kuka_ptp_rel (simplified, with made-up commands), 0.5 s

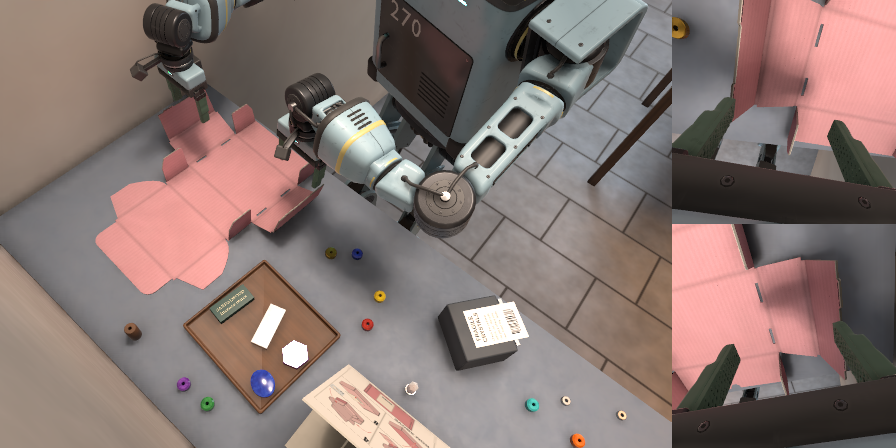R joints 53 36 -39 89 56 -105 21, 486 -285 138, -1 5 -100, 19 -98 -5, 90. L joints 74 15 -83 102 65 -92 95, 374 0 138, 6 -4 -100, 18 -98 5, 90. Torso joints 518. Base. Camera 747 522 976, -36 -37 -86, -80 59 8

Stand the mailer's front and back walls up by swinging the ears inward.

R: PTP_REL {A1 12.00, A2 -15.62, A3 -6.90, A4 -30.90, A5 -5.75, A6 3.66, A7 -8.66}
L: PTP_REL {A1 -3.05, A2 -11.84, A3 -15.49, A4 9.74, A5 -24.26, A6 -11.58, A7 23.32}
